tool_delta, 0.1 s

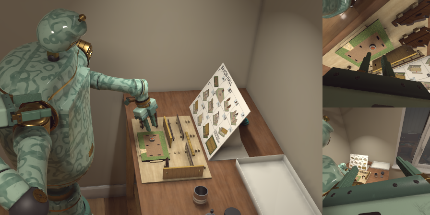R -288 652 930, 90 8 43, 44 -20 -88, 110. L 8 1185 1551, 30 95 -5, 59 -14 79, 30. Base. Camera 1276, 3 57 82, 100 -5 0

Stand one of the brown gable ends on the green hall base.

R500500500 L508509484498511515500 B500500500
